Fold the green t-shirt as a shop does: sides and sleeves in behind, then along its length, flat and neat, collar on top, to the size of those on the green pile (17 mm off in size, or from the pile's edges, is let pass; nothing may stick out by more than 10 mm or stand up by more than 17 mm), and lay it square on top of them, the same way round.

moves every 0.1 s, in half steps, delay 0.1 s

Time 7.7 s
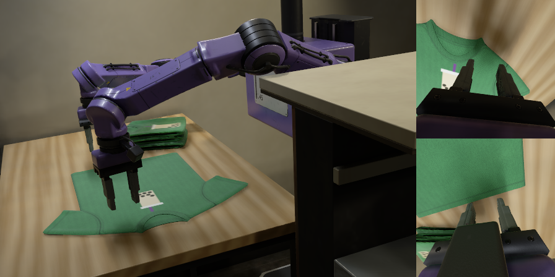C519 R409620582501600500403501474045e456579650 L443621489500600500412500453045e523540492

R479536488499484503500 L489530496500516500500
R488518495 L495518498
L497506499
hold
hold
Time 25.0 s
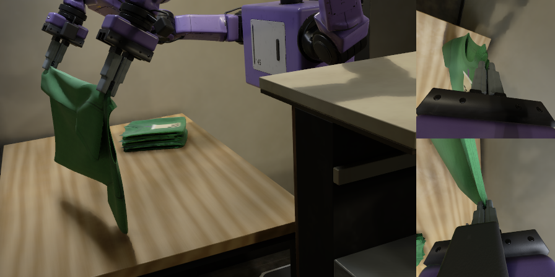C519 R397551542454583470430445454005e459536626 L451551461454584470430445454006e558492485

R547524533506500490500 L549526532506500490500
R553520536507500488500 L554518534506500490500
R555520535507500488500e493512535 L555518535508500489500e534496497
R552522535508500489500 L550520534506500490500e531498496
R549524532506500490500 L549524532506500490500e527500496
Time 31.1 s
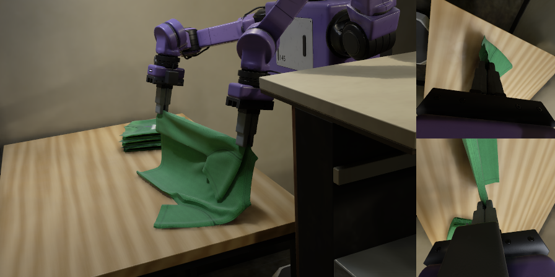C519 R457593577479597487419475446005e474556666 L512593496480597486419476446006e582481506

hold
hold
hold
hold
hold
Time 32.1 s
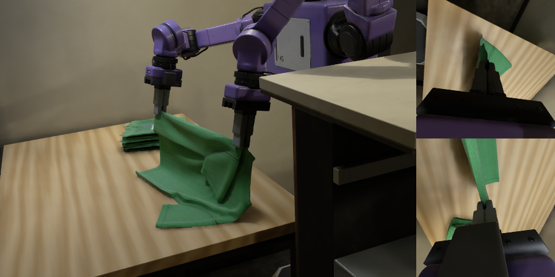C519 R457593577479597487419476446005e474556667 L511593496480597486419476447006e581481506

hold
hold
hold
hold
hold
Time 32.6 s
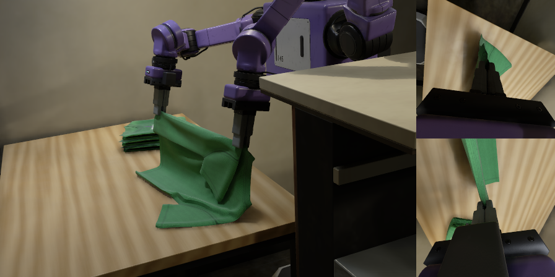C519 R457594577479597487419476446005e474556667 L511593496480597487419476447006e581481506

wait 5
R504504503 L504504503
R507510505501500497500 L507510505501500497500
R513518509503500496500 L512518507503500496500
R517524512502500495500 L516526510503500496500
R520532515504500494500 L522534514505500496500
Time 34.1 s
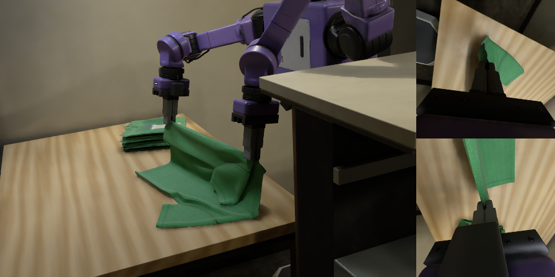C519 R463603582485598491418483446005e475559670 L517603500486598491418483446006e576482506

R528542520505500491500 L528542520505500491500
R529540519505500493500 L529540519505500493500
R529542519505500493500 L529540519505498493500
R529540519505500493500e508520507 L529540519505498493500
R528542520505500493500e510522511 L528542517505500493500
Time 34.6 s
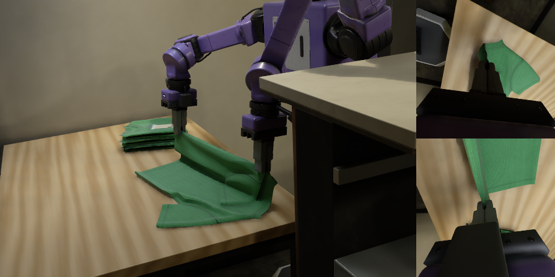C519 R470613586491599494417490445005e477562673 L524613504492599494417490445006e568484506

R528542520505500491500e510522511 L527542518505502493500
R527542518505500491500e509518509 L528542520505500491500
R528542517505500491500e508518507 L529542519505500491490
R527542518505500493500e508518507 L527542518504500494500
R524542517 L525542515505500496500
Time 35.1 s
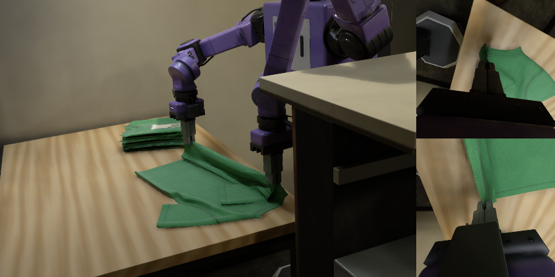C519 R476622590498600498417497445005e479567675 L530622509498600498417497445006e559488507

R520538513 L520538513
R516534510 L516534510
R510526506 L511526508
R507520505 L507520505
R504512505
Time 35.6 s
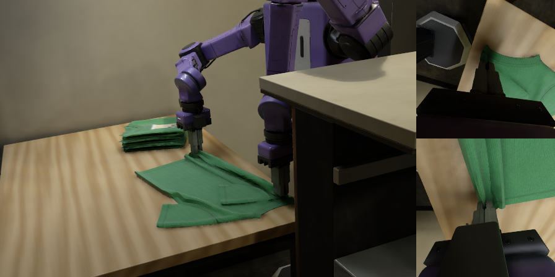C519 R480631593500600500417499445005e480570677 L534631511500600500417500445005e549493511

L503504501
hold
hold
hold
R498494501 L498494501
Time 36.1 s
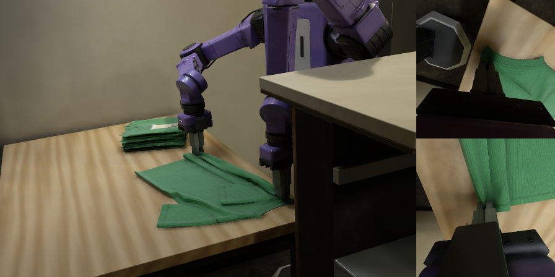C519 R481632593500600500417499445005e481571677 L535632512500600500417500445005e547494513

R498488501 L497488504
R497482504 L497482504
R498482505 L498482505
R498486505 L499488503
L499494503
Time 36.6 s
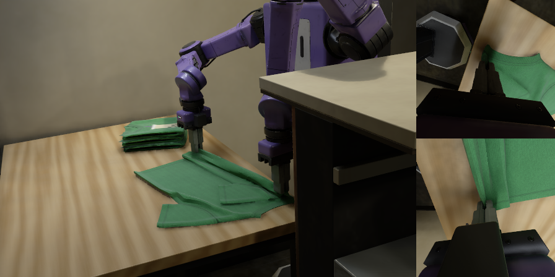C519 R480629594500600500417499445005e480569678 L534629513500600500417500445005e550492512

hold
hold
hold
B499500500
B491500500
B479500500
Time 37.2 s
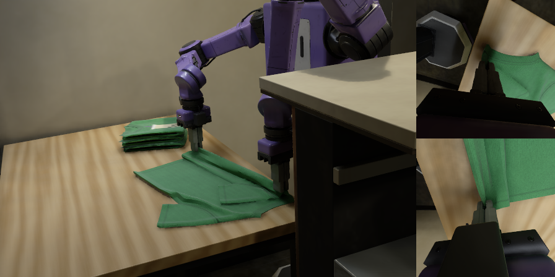C519 R480629594500600500417499445005e480569678 L534629513500600500417500445005e551491511

R504498500 B471500500
B474500500
B486500500
hold
hold
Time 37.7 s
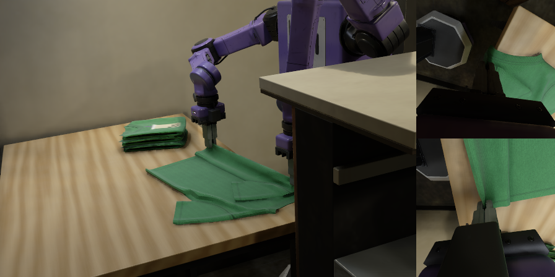C519 R491628599499600499417499445005e490569682 L545628517499600500417499445005e560491516

hold
hold
hold
hold
hold
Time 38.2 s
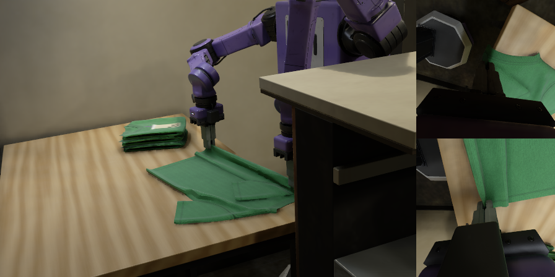C519 R490628598499600500417499445005e490569682 L544628517500600500417500445005e560491515

hold
hold
hold
R504500503502500499514 L503500501501500497514
R504502503503500496537 L504502503503500496537
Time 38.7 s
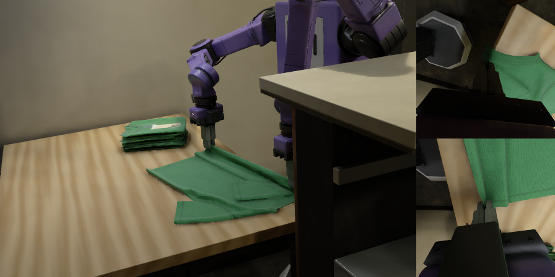C519 R490629598500600500417499445005e490569682 L544629517500600500417500445005e560491515

R507502505505500493500 L506502504504500494500
R511500508506500490509 L512500507505500491510
R514492511507500488500 L516494510507500488500
R516486510508500485500 L517486512511500486500
R512478507509500487500 L512478507509500487500
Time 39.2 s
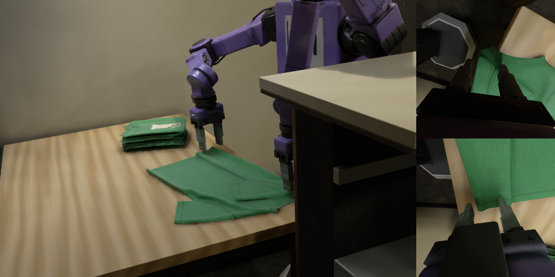C519 R492629599505600503417506445051e489568681 L546629518505600503417506445052e563493509

R506472504508500489500 L505472502508500489500
R502462499506500490500 L500462500506500490500
R495452498505500493500e489478487 L495452498
R481442489500500500500e489474487 L482442491500500500500
R467436478495500509500e489474487 L467436478495500507500
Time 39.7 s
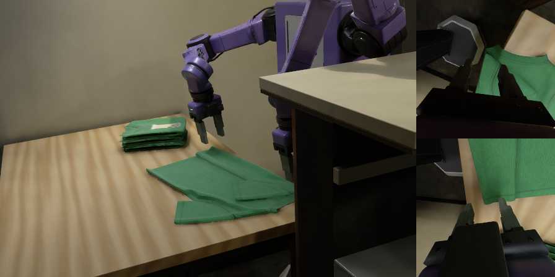C519 R493621600514599509418516446051e487563679 L547621518514599509418516445052e575492501

R453434467491500513500e489472487 L454436469491500513500
R444438463490500516500e489476478 L444440463489500514500
R440444460491500513500 L440446460491500513500
R440450460494500510500 L438450459494500510500
R440454458496500506500 L438454459496500506500
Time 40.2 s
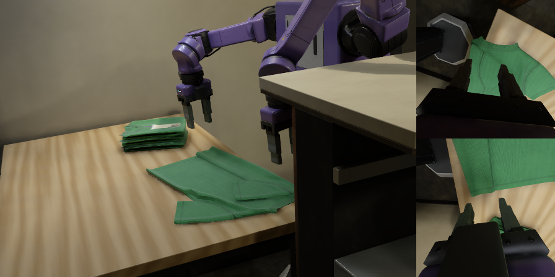C519 R483607593505600503417506445051e485557675 L537608512505600503417506445052e585487503

R438458459496500506500e491486462 L438458459495500504500
R441466462 L443466461497500504500
R448474467497500504500 L450474466497500504500
R460482473497500504500 L459482475
R471488481 L471488481497500504500e493508490
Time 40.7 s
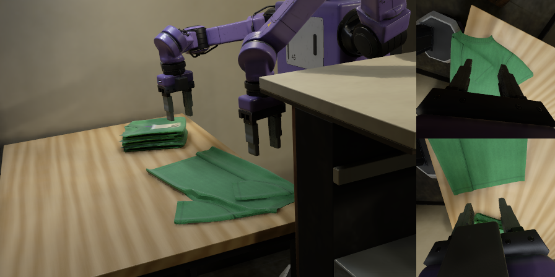C519 R470599585501600501417502445051e483553666 L524599503501600501417502445052e586488501

R484494490 L483494488e498506492
R494496496 Le502504495
hold
hold
R500500500
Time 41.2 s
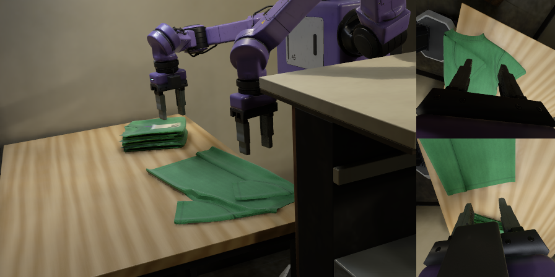C519 R466597582500600500417500445051e482553664 L520597500500600500417500445052e585489500

L498500501
R493502495 L484502499
R488504490500500500492 L465504497500500500491
R479508484 L441508493
R472514478500500500491 L420512492500500500492
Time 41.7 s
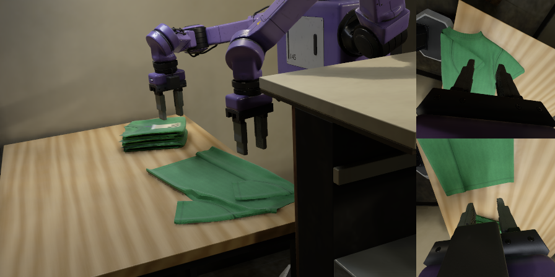C519 R465597581500600500417500445043e482553663 L516598500500600499417500445043e582490500

R466522472e502518468 L404522489
R465530468e503522461 L394530487
R465538468500498500500e506526462 L394538487
R466544472e506526462 L400544491
R471550476e507526470 L412550492501498502500
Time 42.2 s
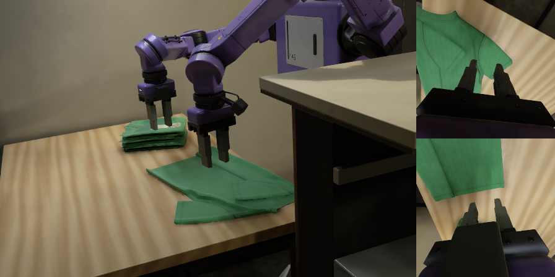C519 R457603575501600500417501444035e482556655 L494604498501600500417501445035e564499500

R474554479e508528471 L423554493
R478558482499498503500e509530473 L434558492
R480562483e511530477 L446562493
R485564487e511530481 L457564494
R489566492e511528486 L470566497
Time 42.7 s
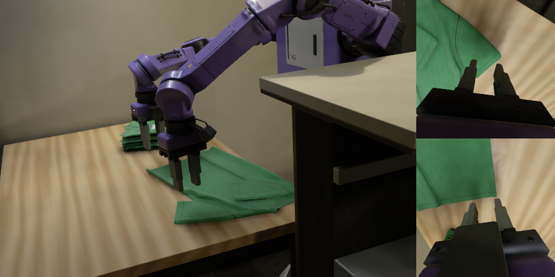C519 R451616570500600500418500443035e484562648 L479616496501600500417501444035e549514502

R494562496e511528490 L481562498
R496554497e510524493 L491554500
R500548500e507520496 L497548499
R502542499e507520496 L500542500
R500534500 L502534499
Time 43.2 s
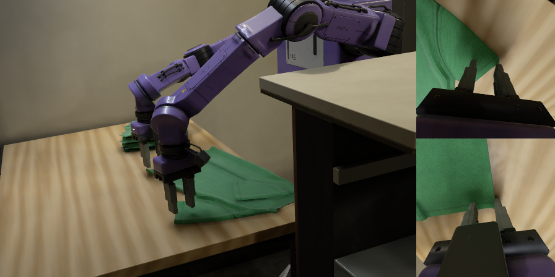C519 R450629569500600500418500443035e487568645 L475629496501600500417501444035e543525503

R500524500 L500522500
R500516500 L500516500
R501510502 L500510500
R500506500 L500506500
L500504500
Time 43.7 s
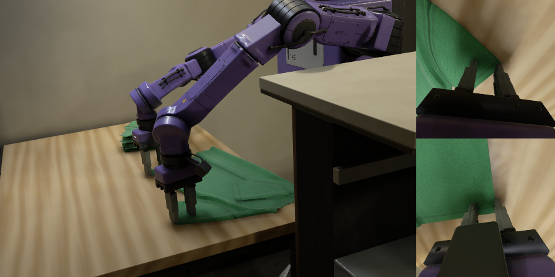C519 R450634569500600500418500443035e488570644 L475634496500600500417500444035e542529504

hold
hold
R500502500500500500492 L500502500500498500493
hold
hold
R500502500500500500503
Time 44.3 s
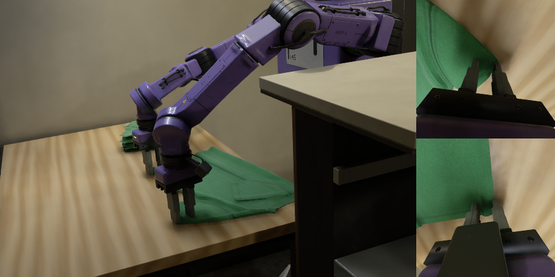C519 R450634569500600500418500443027e488570644 L475634496500600500418500443028e542529504

R500502500500500500497 L500502500500500500496
hold
hold
hold
R500502500500500500494 L500502500500500500494
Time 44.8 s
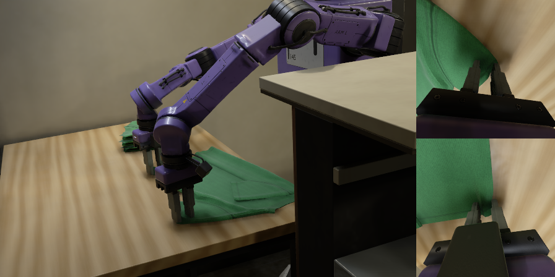C519 R450634569500600500418500443024e488570644 L475634496500600500418500443024e542529504

hold
R498502501500500500495 L500502500500500500495
hold
R497502499500500500495 L500502500500500500496
hold
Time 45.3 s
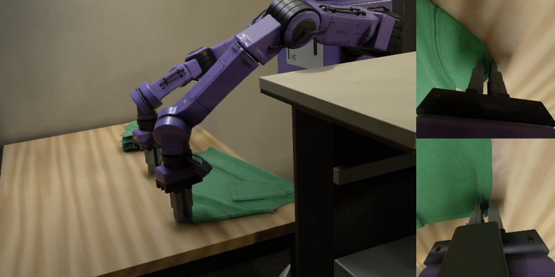C519 R450634569500600500418500443014e488570644 L475634496500600500418500443014e542529504

R500502500500500500497 L499502498500500500497
R500502500
L499502498500500500495
hold
L500502500
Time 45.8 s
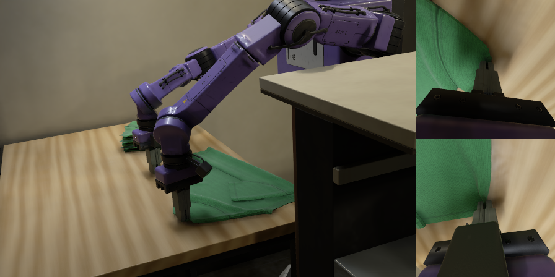C519 R450634569500600500418500443005e488570644 L475634496500600500418500443002e542529504

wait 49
R499496498498500501500 L497496499
R497492499 L496492497498500501500
R496486497497500504500 L493486495497500504500
R494486496496500506500 L490484494495500507500
R489488492494500510500 L486486489494500510500
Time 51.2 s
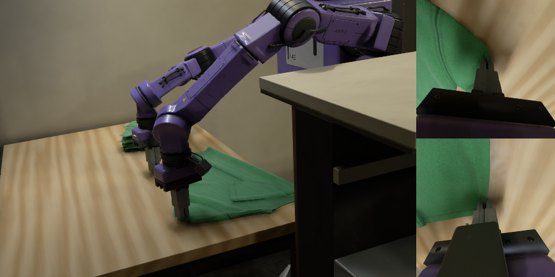C519 R450633569499600499417498444005e487570645 L474633495499600499418498443002e542528504

R486492489491500513500 L480492487491502513500
R480496485489500514500 L477496485491502513500
R477498485489500514500e502510504 L474498484489500514500
R473500482489500514500 L472498480489500514500
R470498479490500516500 L469498477490500516500
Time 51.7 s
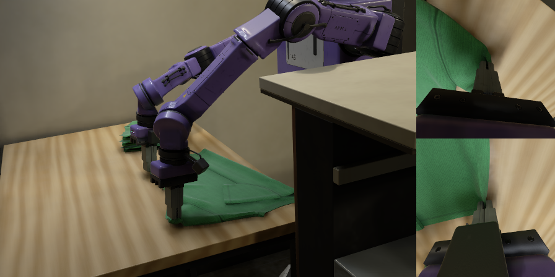C519 R446631566489599492418486444005e487570647 L470631492489599492418487444002e542526505

R464498477490500516500 L466498476490500516500
R463498474490500516500 L464498475490500516500
R464498475491500513500 L466498476491500513500
R467498478492500511500 L470498479492500511500
R474498484494500510500 L476498483493500508500
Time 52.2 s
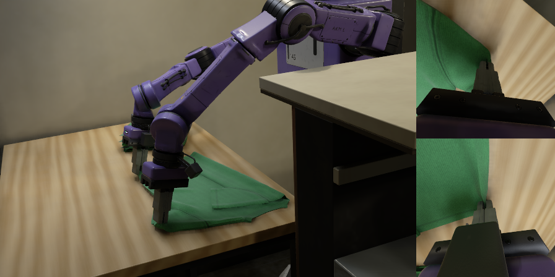C519 R438631561478596485420473446005e487570644 L462631487478596485420474446002e541527506

R482500486 L480498487495500507500
R489500492
hold
R500498500498500501500
hold
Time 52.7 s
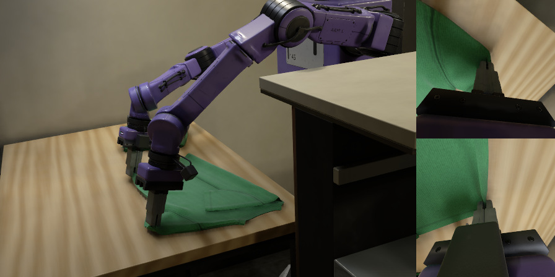C519 R435631559475595483421470446005e488569642 L459631485475595483421469446002e540529507

R501500502
Re502506499
hold
Le505504491
Le511512477
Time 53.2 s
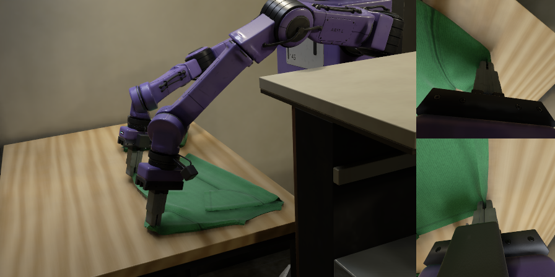C519 R435631559475595482421469446005e488570642 L459631485475595483421469446002e540528507

Le517516467
Le519522462
Le520524464
L503498501
R501498502 L504492503e514500484
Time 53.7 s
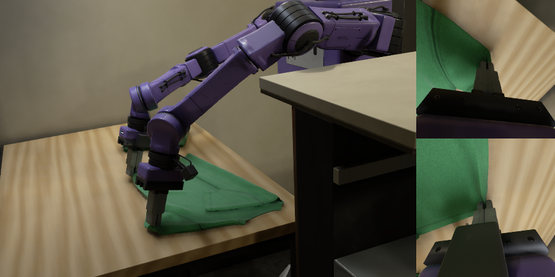C519 R435631559475595482422469446005e488570642 L459631485475595483421469446002e543532501

R503494501 L508482507e511486490
R504492505 L513476509
R506490504 L520468513
R507488505 L523464515
R510490506 L527460518
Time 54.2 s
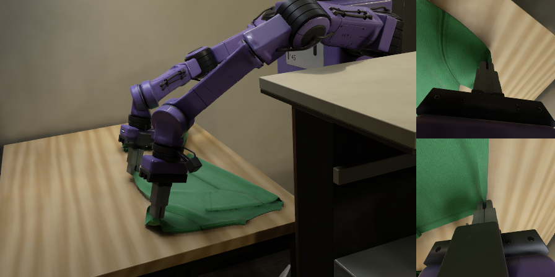C519 R436629559475595482422469446005e487570643 L462626487474595482422469446002e546529498

R511490508 L528460520
R511490508 L529460519
R510490506499500503500 L528460520498500501500
R510492506 L529460519
R510492506499500503500 L529460519499500503500
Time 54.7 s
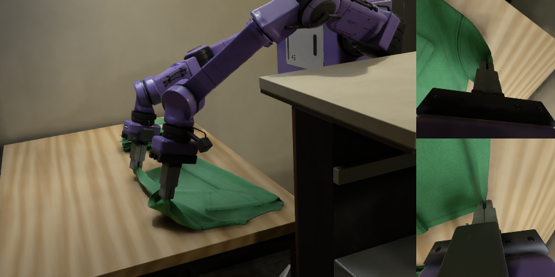C519 R438627561474595482422468447005e487569647 L468617491474595482422468447002e551518498

R511492508 L530460521499500503500e528460498
R511492508499500503500 L530464521
R512492507497500504500e501506520 L531468523496500502500
R512494507495498504500 L533470522497500504500
R512494510495500504500 L535472525496500506500
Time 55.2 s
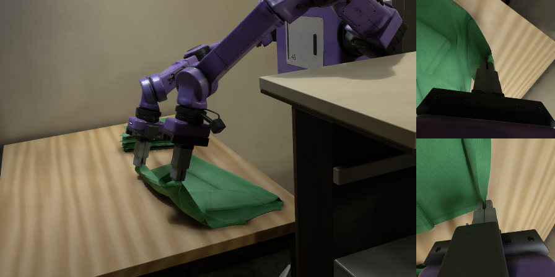C519 R440625562472594481422466447005e486569650 L475609495472594481422466447002e557508498

R511492508495500507500 L537474526495498507500
R512492507495500509500 L538478528495500507500
R512494507494500510500 L539482525495500507500e524458526
R513498509494500510500 L539490525493500508500e518462529
R512502510494500510500 L537498526494500510500
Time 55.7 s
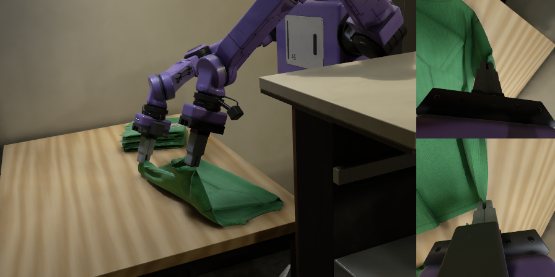C519 R443624564466591477425459448005e486570656 L483603501466591477425459448002e563498503

R511504508494500510500 L537508526492500511500
R510506506494500510500 L537516526494500510500
R510506506492500511500 L539522525493500508500
R510508506492500511500 L536526525493500508500
R510508506494500510500 L534528524494500510500
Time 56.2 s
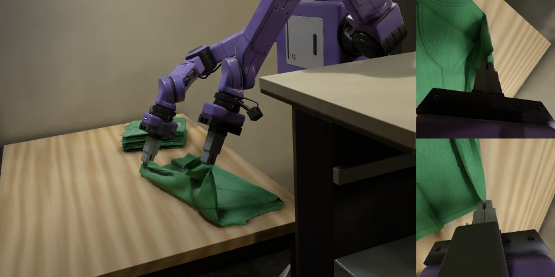C519 R445625566459587472429450451005e487572662 L492606507460587472428451451002e563491512

R510508506495500507500 L533530522494500510500
R510506506495500507500 L531532523495500509500
R509506505493500508500 L530534521495500509500
R507508505494500510500e509514518 L528536520494500510500
R507508505494500510500e510516515 L528538520494500510500
